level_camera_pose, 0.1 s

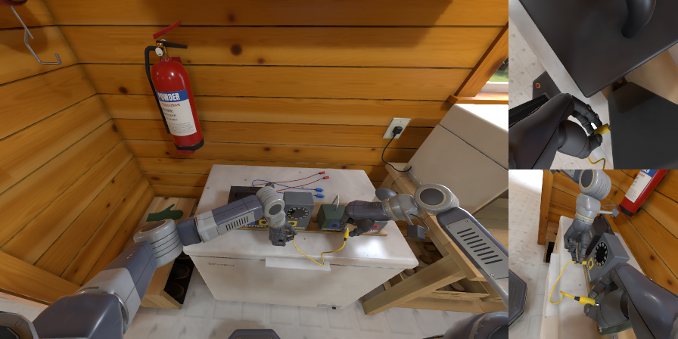R 302 530 289, -12 99 -12, -82 -4 57, 2, tips 14 35 124, 16 59 125, 7 45 62, -10 43 56, -22 42 51. L 139 621 326, 80 60 2, 60 -80 4, 6, tips 15 -35 124, 25 -57 126, 5 -56 124, -10 -43 55, -22 -42 51. Base. Head 0 42. Camera 688, 0 67 74, 100 0 0
R575633322488599488418496557002t500500500i500500500m500500500r500500500l500500500 L535655332580560502560420504006t500500500i500500500m500500500r500500500l500500500 B500500500 E500500

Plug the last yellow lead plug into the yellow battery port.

R575633322488599488418496557000t500508498i501492497l500500501 L535655333580560502560420504000t504473488i496515494m500511494r500501500l501500501
